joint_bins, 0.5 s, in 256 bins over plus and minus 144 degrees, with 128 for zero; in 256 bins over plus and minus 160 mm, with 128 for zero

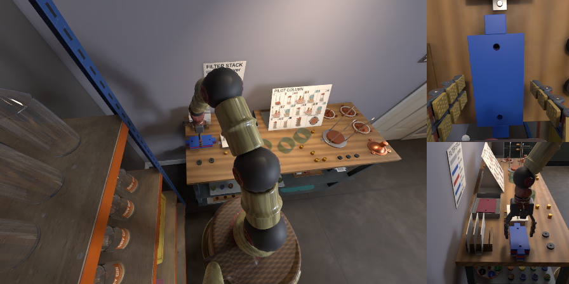R joints -4 34 21 90 0 36 107, 638 46 65, -1 -1 -100, -98 22 1, 99. Torso joints 266. Base. Camera 46 168 925, 52 -19 -83, -34 -94 0

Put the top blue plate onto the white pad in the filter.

128 128 128 128 129 127 127 145 128 128 128 128
